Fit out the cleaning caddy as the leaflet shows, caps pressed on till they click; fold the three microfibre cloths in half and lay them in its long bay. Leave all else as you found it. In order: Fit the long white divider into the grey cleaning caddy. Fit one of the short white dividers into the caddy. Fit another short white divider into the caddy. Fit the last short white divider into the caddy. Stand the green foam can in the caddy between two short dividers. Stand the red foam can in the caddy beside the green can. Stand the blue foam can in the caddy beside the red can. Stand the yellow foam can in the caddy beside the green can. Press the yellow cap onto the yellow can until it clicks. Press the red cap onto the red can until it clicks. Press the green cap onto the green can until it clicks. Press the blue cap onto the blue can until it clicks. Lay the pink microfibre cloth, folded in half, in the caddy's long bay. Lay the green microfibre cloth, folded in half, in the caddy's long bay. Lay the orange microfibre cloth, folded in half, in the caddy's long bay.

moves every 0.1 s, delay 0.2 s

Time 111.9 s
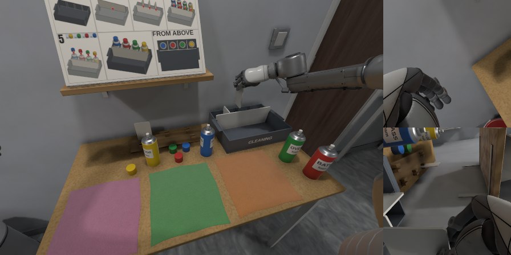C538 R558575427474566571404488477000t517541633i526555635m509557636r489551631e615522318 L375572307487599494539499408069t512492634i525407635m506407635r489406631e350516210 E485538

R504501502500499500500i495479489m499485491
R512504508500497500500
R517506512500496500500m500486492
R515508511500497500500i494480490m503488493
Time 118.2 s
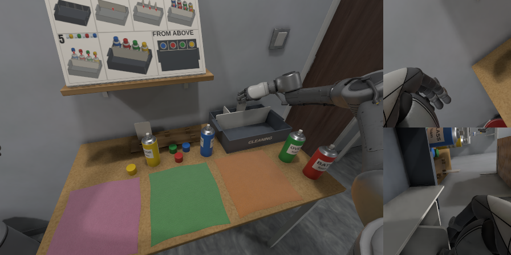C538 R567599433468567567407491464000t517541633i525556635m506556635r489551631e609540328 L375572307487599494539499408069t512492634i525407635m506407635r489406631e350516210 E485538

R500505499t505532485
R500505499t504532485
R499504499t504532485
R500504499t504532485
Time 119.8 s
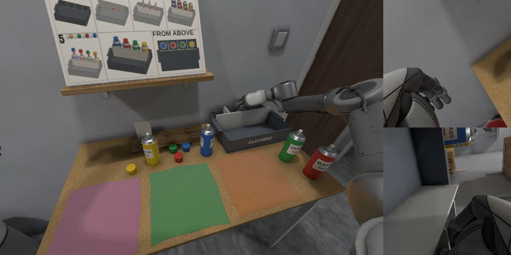C538 R567609433468567567407491464000t517541633i525556635m506556635r489551631e608547330 L375572307487599494539499408069t512492634i525407635m506407635r489406631e350516210 E485538

Rt503532485
Rt503532485
Rt503530486
Rt501515495i498491496m500493497
Rt500499500i500501500m500500501
Rm500501500r500501500
hold
Rt500500499i500501500m500501499r500502500
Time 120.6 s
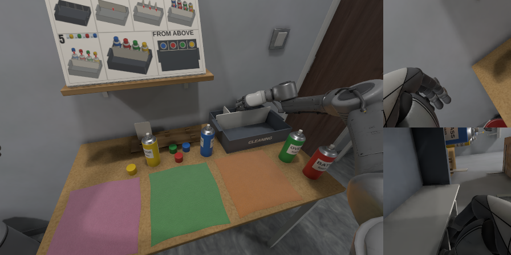C538 R567609433468567567407491464001t517539634i526557636m506557636r489551631e607547330 L375572307487599494539499408069t512492634i525407635m506407635r489406631e350516210 E485538

Rt500499500m500501500r500502500
Rt499496500i500506500m500506500r500506500
Rt499491500i499511499m500510499r500508500
Rt499493501m500509500r500512500
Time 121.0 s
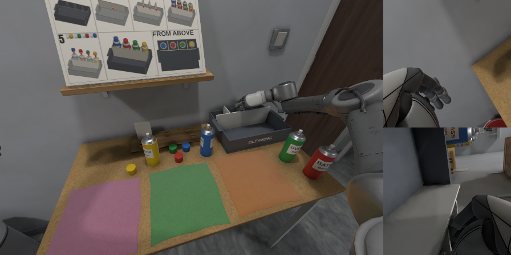C538 R567609433468567567407491464006t516537634i526559636m506559636r489554631e607547330 L375572307487599494539499408069t512492634i525407635m506407635r489406631e350516210 E485538

Rt499497500i500506500
Rt500501501r500508500
Rt500502500
hold
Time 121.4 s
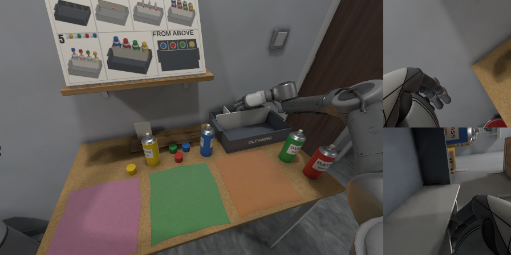C538 R567609433468567567407491464021t515531634i525569635m506568635r489566631e607547330 L375572307487599494539499408069t512492634i525407635m506407635r489406631e350516210 E485538

hold
R500493497500501500500t500499500i500501500m500502500r500502500
R500486494500502500500e505485495
R498478491500504500500t499496500i499504500m500504500r500504500
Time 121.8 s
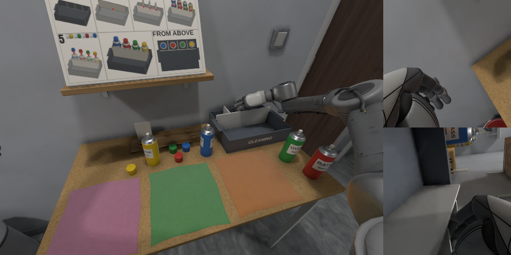C538 R567608433468567567407491465020t516532634i525569635m506569635r489569631e608546329 L375572307487599494539499408069t512492634i525407635m506407635r489406631e350516210 E485538

R495473489500506500500t500499500i499501500m500501500r500501500
R488471485501509499500t500497500i500503500m500503500r500503500
R481471482501511498500t500499500i500501500m500501500r500501500
R476472481501511497500t500498500i500502500m500502500r500502500
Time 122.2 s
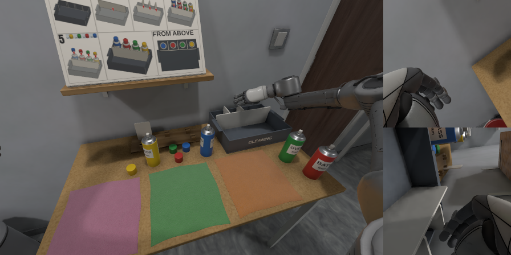C538 R565598429475567570404492474025t515530634i525572635m506571635r489572631e615535322 L375572307487599494539499408069t512492634i525407635m506407635r489406631e350516210 E485538

R474476481501511498500
R471483480501511499500
R468488479500511500500
R467490478500511500500
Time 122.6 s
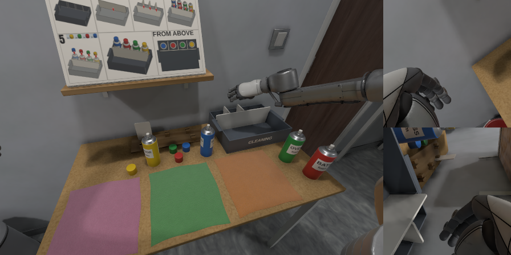C538 R552588420492567574400496493029t515528634i525573635m506573635r489574631e620525315 L375572308487599494539499408069t512492634i525407635m506407635r489406631e350516210 E485538

R467491478500511500500
R466492478500510501500
R466492479501510501500
R469496482500512500500
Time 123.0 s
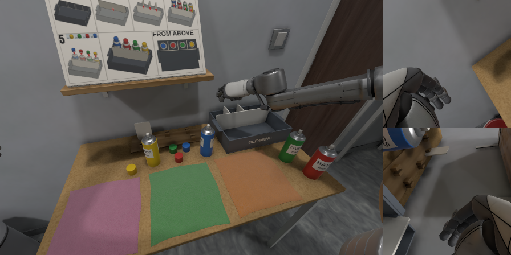C538 R538584411504567574401495510029t515528634i525574635m506573635r489574631e620522314 L375572308487599494539499408069t512492634i525407635m506407635r489406631e350516210 E485538

R473501484500513499500
R475506487500514499500
R477509489500515499500
R478510489500516499500
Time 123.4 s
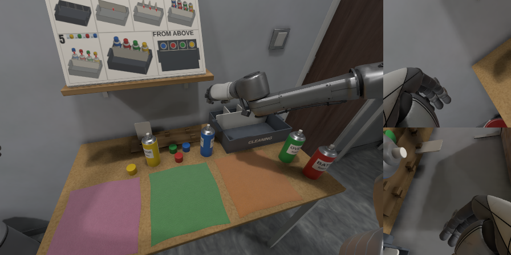C538 R528585406518567572404496528029t515528634i525574635m506573635r489574631e614522320 L375572308487599494539499408069t512492634i525407635m506407635r489406631e350516210 E485538

R479511490500516499500
R481511493500515499500
R484511496500515499500
R487512499499516499500
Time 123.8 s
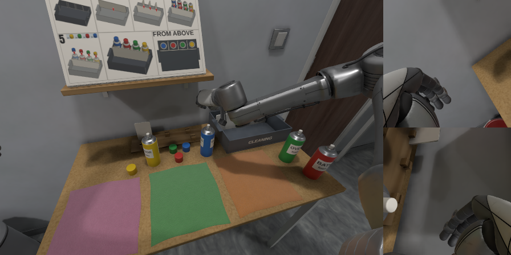C538 R519590402535567565413497549029t515528634i525574635m506573635r489574631e602524330 L376572308487599494539499408069t512492634i525407635m506407635r489406631e350516210 E485538

R489512502499516499500
R490512504500516499500
R490512504500516499500
R490512504500516499500
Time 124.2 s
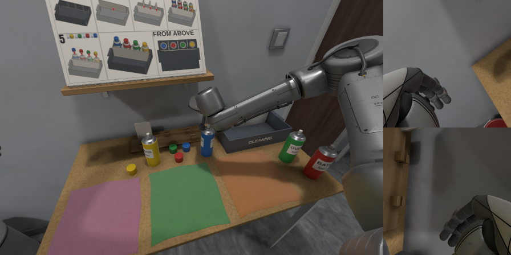C538 R514595402550567554427499569029t515528634i525574635m506573635r489574631e588526338 L376572308487599494539499408069t512492634i525407635m506407635r489406631e351516210 E485538

R490512505500515499500
R488510507500515499500e460509511
R486507511500516500500e458506509
R483504513500516500500e457510508
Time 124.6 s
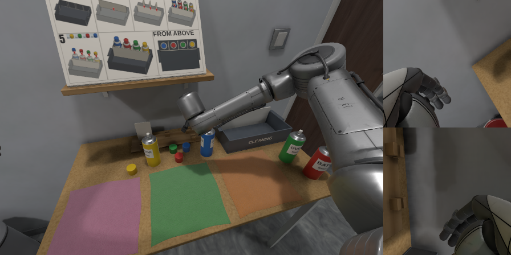C538 R510601404562567540446500584029t515528634i525574635m506573635r489574631e572530343 L376572307487599494539499408069t512492634i525407635m506407635r489406631e351516210 E485538

R482503514500515500500t500501500i500499500m500499500r500499500e458512506
R482503513500514500500
R480502511501512500500
R474501503501508501500
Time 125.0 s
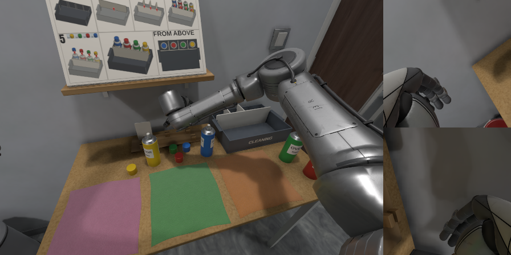C538 R503603409570567524467501594028t515529634i525573635m506573635r489573631e555534346 L376572307487599494539499408069t512492634i525407635m506407635r489406631e351516210 E485538

R468500495
R464499491
R463499489e463506495
R463499489500500501500e464505493
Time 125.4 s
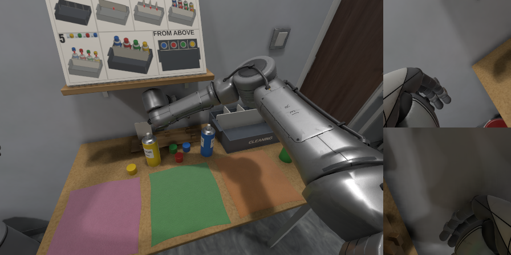C538 R489603408572567519474500597027t515529634i525573635m506572635r489573631e540538345 L376572307487599494539499408069t512492634i525407635m506407635r489406631e351516210 E485538

R464499489e464507492
R464500489500499501500e466509491
R465499489e466507489
R470500490500500502500
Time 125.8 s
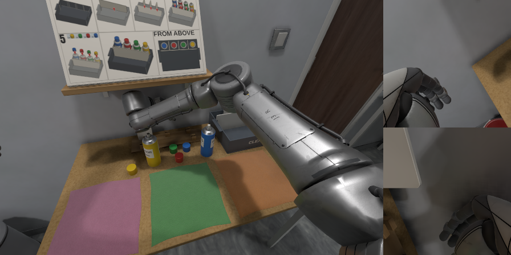C538 R470604403571568519474500597027t515529634i525573635m506572635r489573631e525541342 L376573307487599494539499408069t512492634i525407635m506407635r489406631e351516210 E485538

R474499492
R481499494
R488500495
R495499497
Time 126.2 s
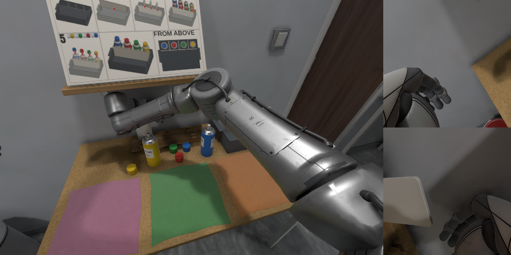C538 R460604401570569518474500597027t515529634i525573635m506572635r489573631e514543338 L376572307488599494539499408069t512492634i525407635m506407635r489406631e351516210 E485538

hold
R501499499
hold
hold
hold
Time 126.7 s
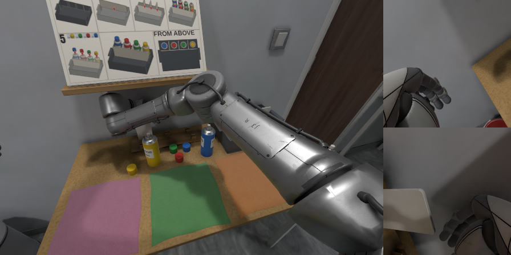C538 R458604400570569519474500597027t515529634i525573635m506572635r489573631e512544337 L376572307488599494539499408069t512492634i525407635m506407635r489406631e351516210 E485538

R502499500
hold
hold
R502499499
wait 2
R499499498
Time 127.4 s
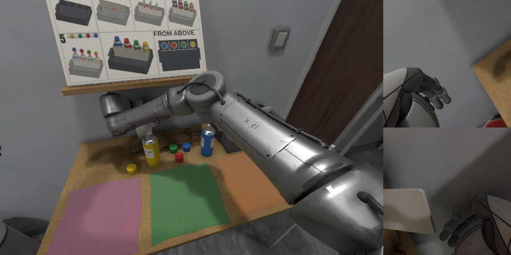C538 R459604400570569519474500597027t515529634i525573635m506572635r489573631e512544337 L376572307488599494539499408069t512492634i525407635m506407635r489406631e351516210 E485538

R496500497
R494501497
R492501497
R490501496
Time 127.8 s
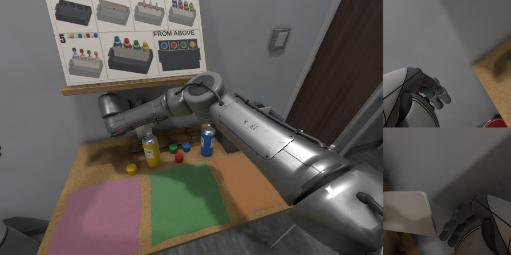C538 R456605400570569519474500597027t515529634i525573635m506572635r489573631e510545337 L376572307488599494539499408069t512492634i525407635m506407635r489406631e351516210 E485538

R489502495
R488503495
R488503495501500499500
R488503495
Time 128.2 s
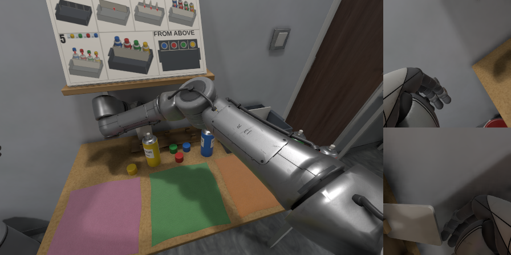C538 R451606398570569518474500597027t515529634i525573635m506572635r489573631e505548334 L376572307487599494539499408069t512492634i525407635m506407635r489406631e351516210 E485538

R489502496500499499500
R491502496500499499500
R493503496501500499500
R495502497
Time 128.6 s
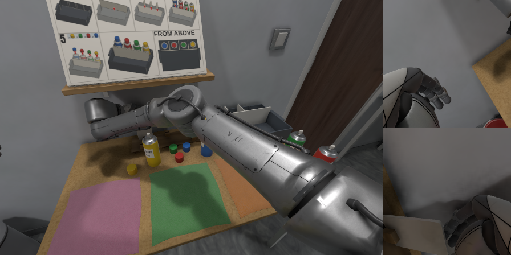C538 R446607397571568519474500597027t515529634i525573635m506572635r489573631e498551329 L376572307487599494539499408069t512492634i525407635m506407635r489406631e351516210 E485538

R497501498
hold
hold
R502499499
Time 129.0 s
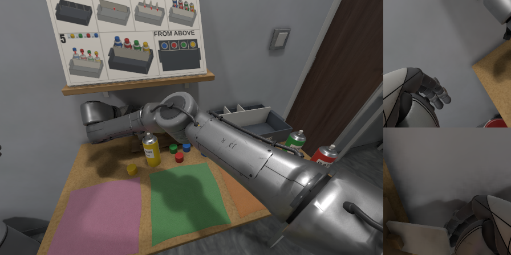C538 R444608397572567519474500597027t515529634i525573635m506572635r489573631e495553327 L376572307488599494539499408069t512492634i525407635m506407635r489406631e351516210 E485538

hold
Rt500502500i500498500m500498500r500499500
Rt501505500i500495500m500495500r500496500
Ri500495500m500495500
Rt501504500i500495500m500495500r500496500
Rt501504500i500495500m500495500r500496500
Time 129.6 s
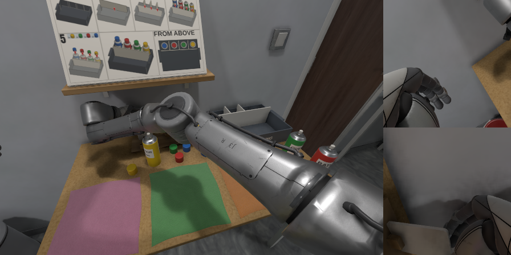C538 R444608397572567519474500597021t515532634i525569636m506569636r489571631e495553327 L376572307488599494539499408069t512492634i525407635m506407635r489406631e351516210 E485538

Ri500495500m500495500r500496500
Rt501504500i500494500m500495500r500496500
Rt501504500i500494500m500495500r500496500
Rt501504500i500494500m500495500r500496500
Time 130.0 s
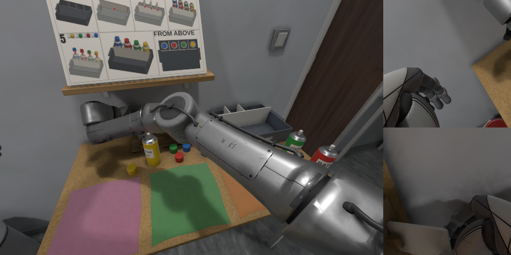C538 R444608397572567519474500597009t516537634i525563636m506563636r489565631e495553327 L376572307488599494539499408069t512492634i525407635m506407635r489406631e351516210 E485538

Rt501504501i500494500m500494500r500496500
Rt500501500i500498499m500498499r500495500
Rt501514495i498492497m500497498r500493500
Rt503528487i497486493m500494496r500493500
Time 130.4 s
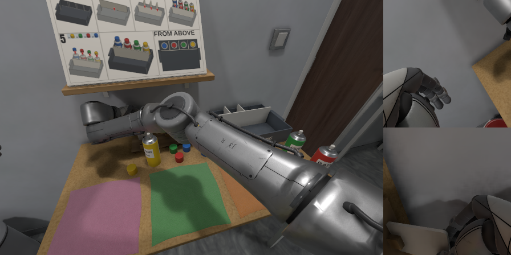C538 R444608397572567519474500597002t517539635i525558636m506558636r489561631e495553327 L376572307488599494539499408069t512492634i525407635m506407635r489406631e351516210 E485538

Rt505536481i496480490m500490495
Rt504533482i496479489m499489494
Rt504533483i495477489m499488494r500498500
Rt504533483r500498500
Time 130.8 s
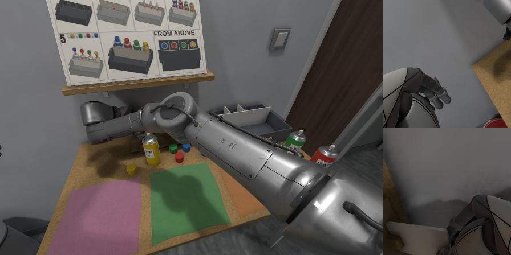C538 R444608397572567519474500597000t517543633i525558636m507558635r489553631e495553327 L376572307488599494539499408069t512492634i525407635m506407635r489406631e351516210 E485538

Rt504533483
Rt504533483
Rt504533483i494478489
Rt504533483
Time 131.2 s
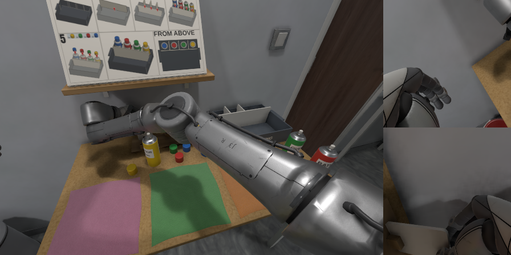C538 R444608397572567520474500597000t517543633i526557636m507558635r489552631e495553327 L376572307488599494539499408069t512492634i525407635m506407635r489406631e351516210 E485538

R502499498t504533483
Rt504533483
Rt504533483
Rt504533483
Rt504533483
Rt504533483
R502498498t504533483
R502497498t504533483
R502495499t504533483
R503493499t504533483
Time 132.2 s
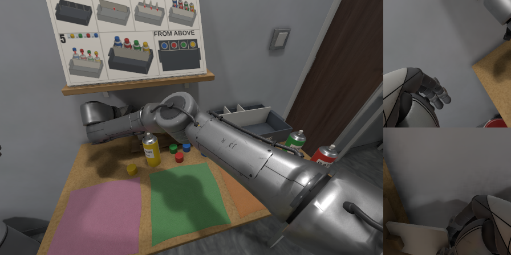C538 R444608396572567520474500597000t517543633i526557636m507558635r489552631e495553327 L376572307488599494539499408069t512492634i525407635m506407635r489406631e351516210 E485538

R503493499t504533483
R502493499t504533483
R502493498t504533483
R502493498t504533483e496495498
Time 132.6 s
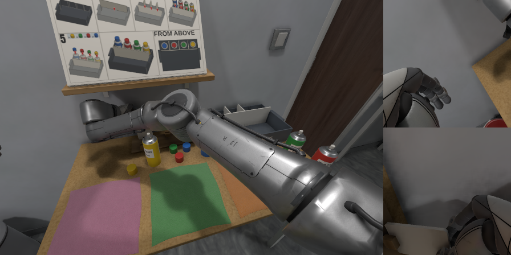C538 R444606396572567519474500597000t517543633i526557636m507558635r489552631e496551328 L376572307488599494539499408069t512492634i525407635m506407635r489406631e351516210 E485538

R502493499t504533483
R502492499t504533483
R502493499t504533483
R502494499t504533483
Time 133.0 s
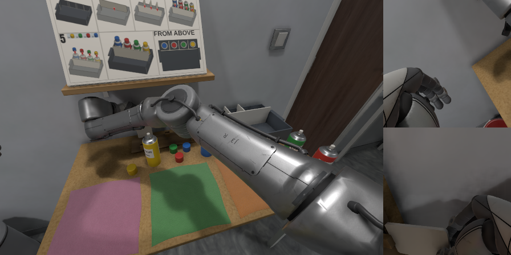C538 R444603396572567520474500597000t517543633i526557636m507558635r489552631e496548328 L376572307488599494539499408069t512492634i525407635m506407635r489406631e351516210 E485538

R502496499t504533484
Rt504533484
R502498499t504533484
Rt504533483
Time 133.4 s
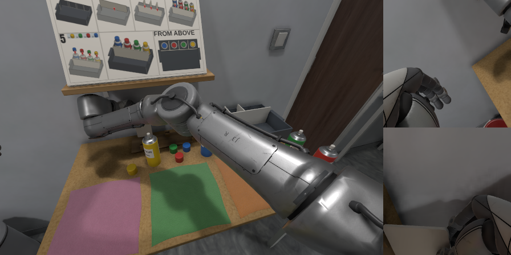C538 R444602396572567519474500597000t517543633i526557636m507558636r489552631e496548328 L376572307488599494539499408069t512492634i525407635m506407635r489406631e351516210 E485538

Rt504533483
R504499499t504533483m499487493
R508499501t504533483
R514499503t504533483
R520498504t504533483m497487493
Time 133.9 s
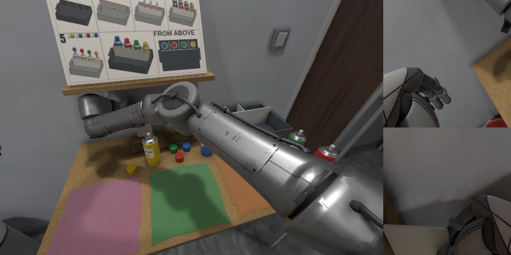C538 R446602397572567519474500597000t517543633i526557636m509558636r489552631e498547329 L376572307488599494539499408069t512492634i525407635m506407635r489406631e351516210 E485538

R526498506t504533483
R530499508t505533483
R532499508t505533483
R532499507t505533483e526491512
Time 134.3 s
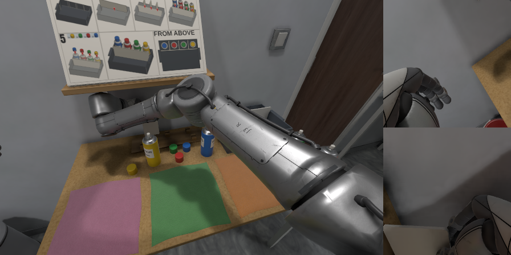C538 R456601400572567520474499596000t517543633i526557636m506558636r489552631e509544336 L376572307488599494539499408069t512492634i525407635m506407635r489406631e351516210 E485538

R532499507t504533483
R532499508t504532483
R533499508t504532483i494477488
R532499508t504532483
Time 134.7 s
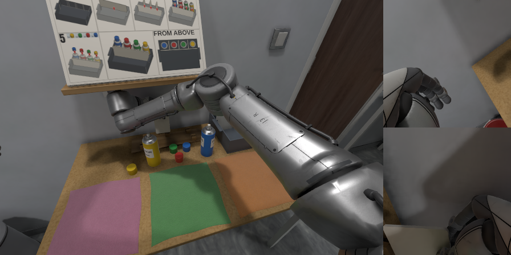C538 R469601403571567520474499596000t517543633i526557636m506558636r489552631e522540341 L376572307488599494539499408069t512492634i525407635m506407635r489406631e351516210 E485538

R532499507t504532483
R532499507t504532484e525494505
R532499508t504532484
R532498508t504532484
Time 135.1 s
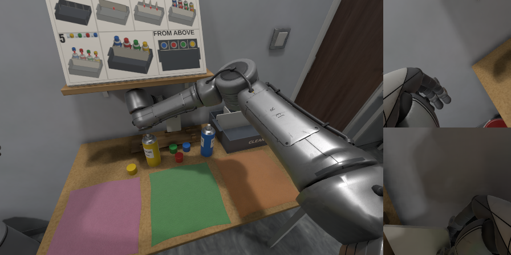C538 R485601407572567520474500597000t517543633i526557636m506558636r489552631e534537344 L376572307488599494539499408069t512492634i525407635m506407635r489406631e351516210 E485538

R532498507t504532484
R530499506500499500500t504532484
R527499503500497500500t504532484
R522498497500493500500t504532484
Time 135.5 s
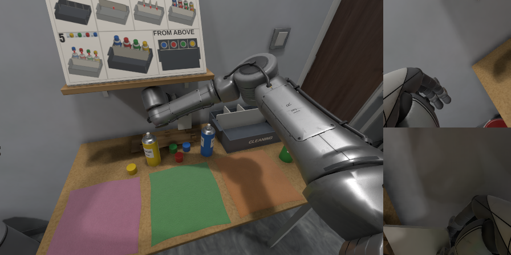C538 R497601410571567521472500596000t517543633i526557636m506558636r489552631e546536346 L376572307488599494539499408069t512492634i525407635m506407635r489406631e351516210 E485538

R517497493501490500500t504532484e528491499
R515497490501488500500t504532484e527490498
R514497489501488500500t504532484
R514497489500488501500t504532484
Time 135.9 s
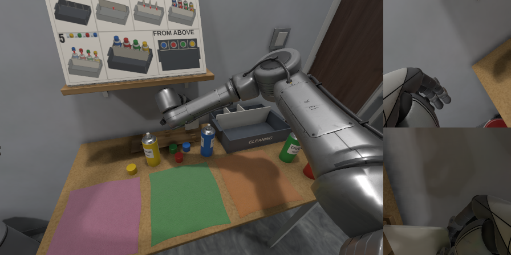C538 R504601408568567531459498591000t517543633i526557636m506558636r489552631e559532345 L376572307488599494539499408069t512492634i525407635m506407635r489406631e351516210 E485538

R513497490500487501500t504532484
R513496491501487501500t504532484
R513495491501488501500t504532484
R512492493500488501500t504532484
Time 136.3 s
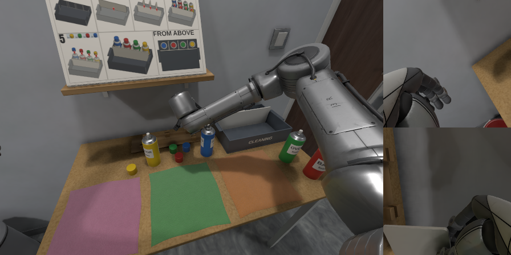C538 R508599404560567545442497582000t517543633i526557636m506558636r489552631e573530343 L376572307488599494539499408069t512492634i525407635m506407635r489406631e351516210 E485538

R510489494500487501500t504532484
R510488495500487501500t504532484e527491489
R510488496501488501500t504532484
R510487496501488501500t504532484
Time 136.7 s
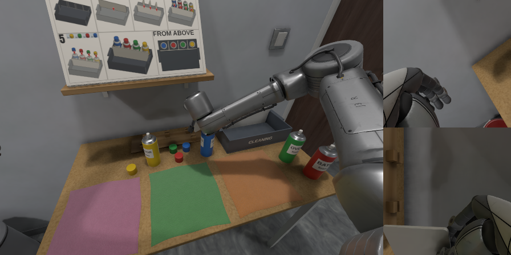C538 R512595402548567557426495567000t517543633i526557636m506558636r489551631e586527338 L376572307488599494539499408069t512492634i525407635m506407635r489406631e351516210 E485538

R511488496500487501500t504532484
R511488496500487501500t504532484
R511488497500487501500t504532484
R512488498501487501500t504532484
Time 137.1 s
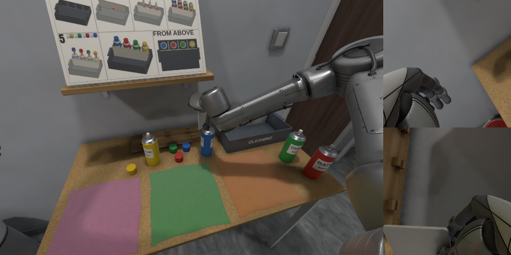C538 R515590401537567565416494554000t517543633i526557636m506558636r489551631e598525332 L376572307488599494539499408069t512492634i525407635m506407635r489406631e350516210 E485538

R514488500501488501500t503532484i494477488m500486493
R516487504500487502500t503532484
R518486508500487502500t503532485
R520486508500487502500t503532485
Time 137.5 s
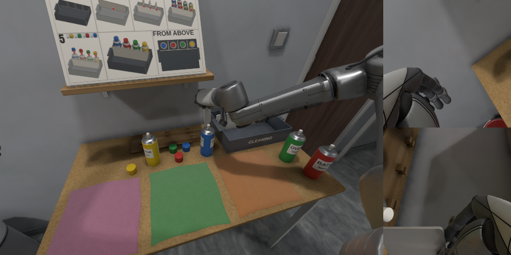C538 R520585401522566571407492536000t517543633i525557636m506558636r489551631e609524324 L375572308488599494539499408069t512492634i525407635m506407635r489406631e350516210 E485538

R520486508500487502500t503532484
R520486508500487502500t503532484
R520487509501488502500t503532484
R521489511501488501500t503532484
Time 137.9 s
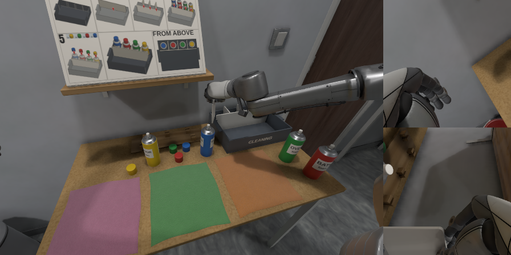C538 R528580405506566574402490517000t517543634i525557636m506558636r489551631e618522316 L375572308488599494539499408069t512492634i525407635m506407635r489406631e350516210 E485538

R523491514500488501500t503532484
R525494517500489501500t503532484
R526496520501490500500t503532484m499486492
R526497520501490499500t503532484e495501506
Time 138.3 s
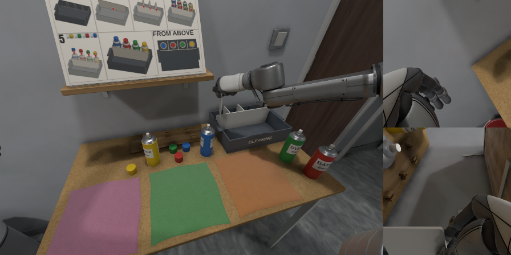C538 R538576412490566575401489497000t517543634i525557636m506558636r489551631e621520312 L375572308487599494539499408069t512492634i525407635m506407635r489406631e350516210 E485538

R523497517500491499500t503532484e494502507
R513499509t503532484e495501506
R503499502t503532484e497501504
Rt503532484e499502502
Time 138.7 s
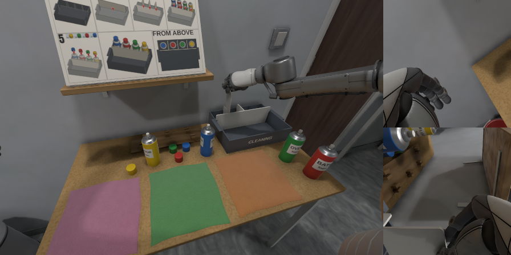C538 R545575418483566574401489487000t517543634i525557636m505558636r489551631e620520313 L375572308487599494539499408069t512492634i525407635m506407635r489406631e350516210 E485538

Rt503532484
Rt503532484
Rt503532484
Rt503532484
R499499499t503531484
R498499500t503531484
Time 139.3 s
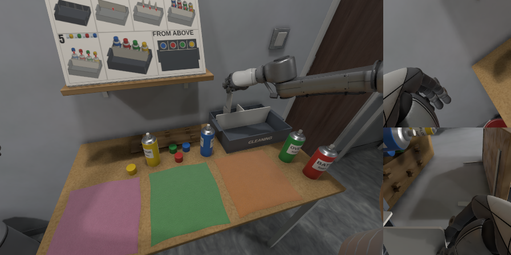C538 R545575418484565574401490487000t517543634i525557636m505558636r489551631e620521313 L375572308487599494539499408069t512492634i525407635m506407635r489406631e350516210 E485538

Rt503531484
Rt503531484
Rt502531485
Rt502531485
